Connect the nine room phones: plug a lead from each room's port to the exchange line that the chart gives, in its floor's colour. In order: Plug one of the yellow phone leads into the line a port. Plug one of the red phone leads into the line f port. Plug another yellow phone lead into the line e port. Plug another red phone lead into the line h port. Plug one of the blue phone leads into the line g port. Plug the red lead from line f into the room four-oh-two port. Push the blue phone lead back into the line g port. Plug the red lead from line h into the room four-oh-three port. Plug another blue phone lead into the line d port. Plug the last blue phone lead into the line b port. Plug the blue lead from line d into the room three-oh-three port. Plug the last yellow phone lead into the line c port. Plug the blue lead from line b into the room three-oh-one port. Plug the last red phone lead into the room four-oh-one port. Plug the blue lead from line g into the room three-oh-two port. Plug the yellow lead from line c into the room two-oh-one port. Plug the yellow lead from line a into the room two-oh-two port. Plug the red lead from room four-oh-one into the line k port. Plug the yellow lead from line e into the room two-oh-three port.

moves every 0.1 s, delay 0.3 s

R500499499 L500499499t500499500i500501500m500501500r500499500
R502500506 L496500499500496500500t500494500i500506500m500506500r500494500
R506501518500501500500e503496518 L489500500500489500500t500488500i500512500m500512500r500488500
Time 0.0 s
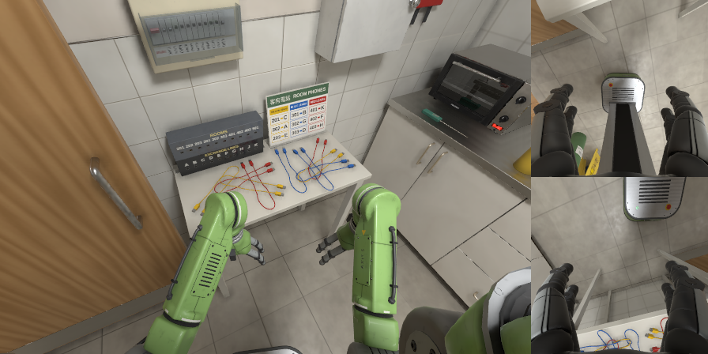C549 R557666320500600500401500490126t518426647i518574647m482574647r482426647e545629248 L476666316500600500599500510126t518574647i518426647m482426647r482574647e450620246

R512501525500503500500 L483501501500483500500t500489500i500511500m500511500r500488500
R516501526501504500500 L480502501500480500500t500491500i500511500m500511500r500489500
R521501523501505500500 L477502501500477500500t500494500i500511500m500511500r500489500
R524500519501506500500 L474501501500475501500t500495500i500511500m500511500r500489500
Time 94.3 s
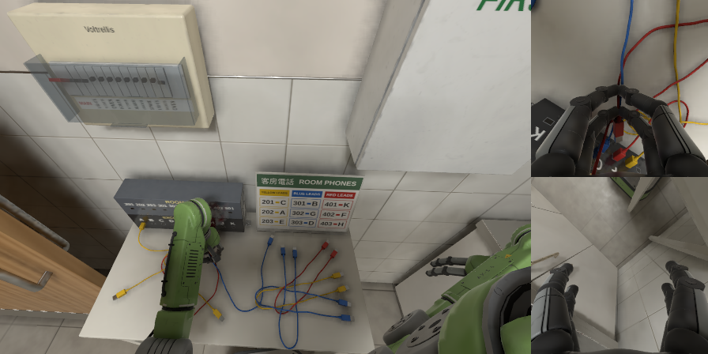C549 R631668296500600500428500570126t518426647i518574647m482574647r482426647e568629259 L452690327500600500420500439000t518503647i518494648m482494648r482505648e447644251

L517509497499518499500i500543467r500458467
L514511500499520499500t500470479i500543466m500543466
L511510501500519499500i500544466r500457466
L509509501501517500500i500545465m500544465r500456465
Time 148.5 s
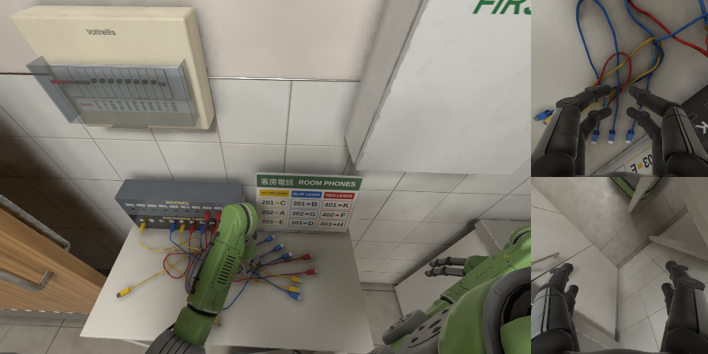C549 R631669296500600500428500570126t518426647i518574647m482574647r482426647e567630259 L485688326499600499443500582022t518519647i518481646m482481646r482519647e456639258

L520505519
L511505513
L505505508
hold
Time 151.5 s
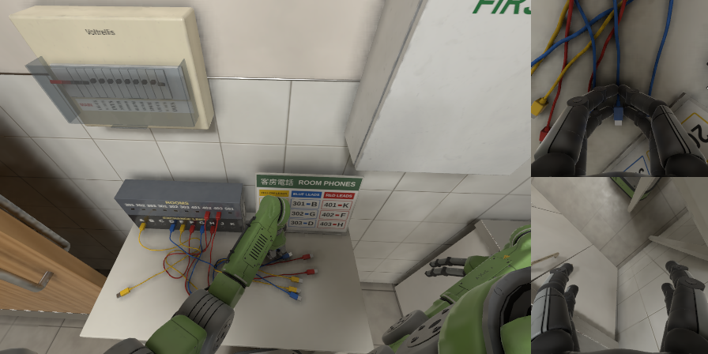C549 R630669296500600500428500570126t518426647i518574647m482574647r482426647e567630259 L503700338500600500451500587000t518504648i518491648m482483647r482513647e465636271

Lt500468477r500458470
Lm500542471
L500495498
L499488498
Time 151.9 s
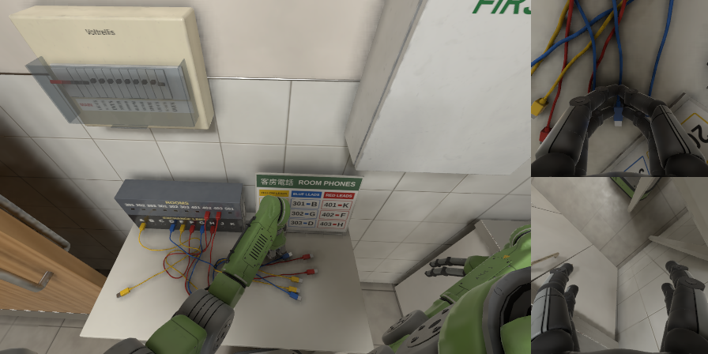C549 R630669296500600500428500570126t518426647i518574647m482574647r482426647e567630259 L503700338500600500451500587000t518502647i518493647m482486646r482511646e465636271

L496481495i500543465
L491477488
L481481479
L469488469500499500500
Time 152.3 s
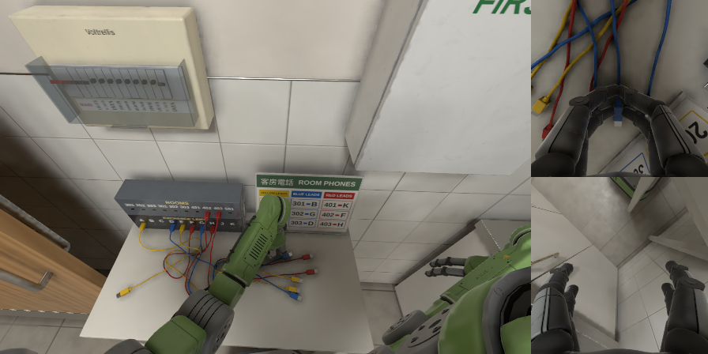C549 R630669296500600500428500570126t518426647i518574647m482574647r482426647e567630259 L502695337500600500451500587000t518502646i518493647m482486646r482510646e465636270

L459492463500497500500
L453494463499493500500
L449495466499490500500
L447495470499488501500
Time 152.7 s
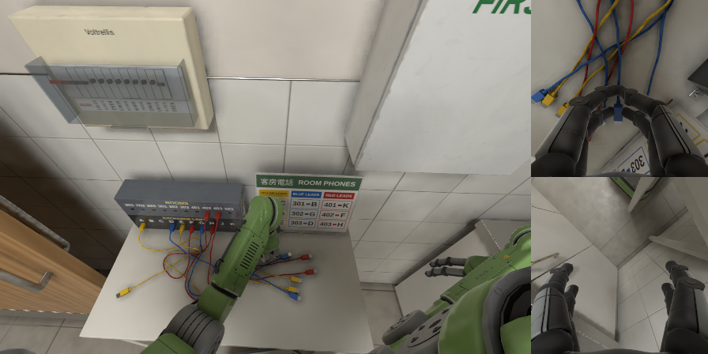C549 R630669296500600500428500570126t518426647i518574647m482574647r482426647e567630259 L490689326500600501450499586000t518502646i518493647m482486646r482510646e456640257

L447494475499486501500
Re500501500 L447493480499485501500e490494473
L451487485499486501500
L456480489499487501500
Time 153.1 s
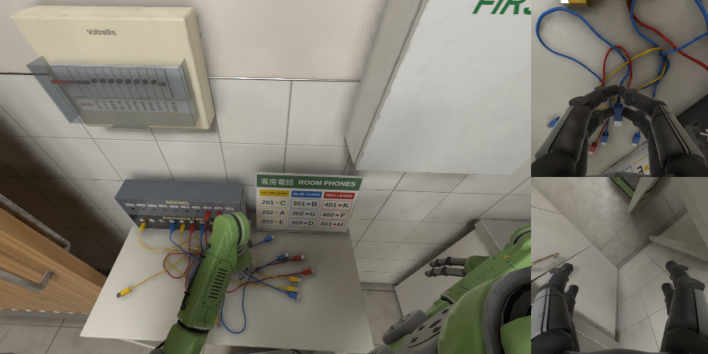C549 R631669296500600500428500570126t518426647i518574647m482574647r482426647e567630260 L472687315501600501438500578000t518502646i518493647m482486646r482510646e447642241

L458482493499487501500
L457492496499487501500
L457505498499487501500t501472481i500539470m500539475r500462475
L458516499500487501500t501479486i500532479m500531483r500470483
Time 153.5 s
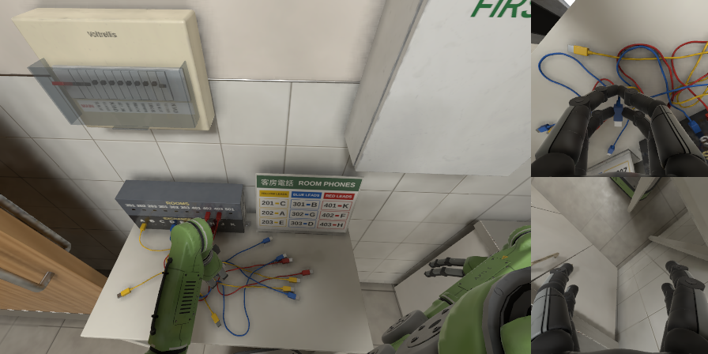C549 R631670296500600500428500570126t518426647i518574647m482574647r482426647e567631260 L452681309501600501423501564000t518502646i518493647m482486646r482510646e446639235

L457519500500487501500t500485491i500523486m500523489r500478489
L453514500500486501500t500493495i500513493m500513495r500487495
L450508504500485501500t500499498i500504497m500505498r500495498
L447505510500484501500t500499498r500495498
